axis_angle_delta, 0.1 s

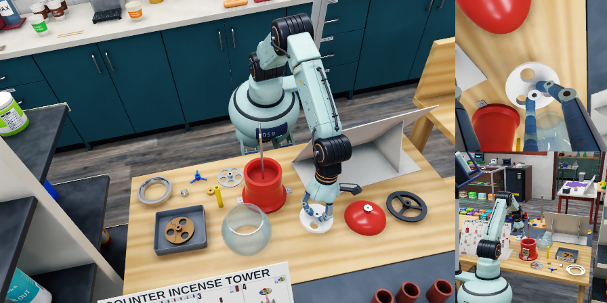R 562 7 88, 7 -9 -99, 63 -77 12, 88, tips 0 -119 120, 17 8 149, -16 8 148. Base. Camera 1082 -255 939, -71 3 -70, 16 98 -12

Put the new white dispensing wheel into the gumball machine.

position: -0.4 -0.4 5.5; rotation: -0.07 0.10 -0.99 4.0; gripper: 7.3; thumb: 0.0 0.0 0.0; index: -0.5 -0.1 -0.2; middle: 0.5 -0.1 -0.2
base: 0.0 0.0 0.0
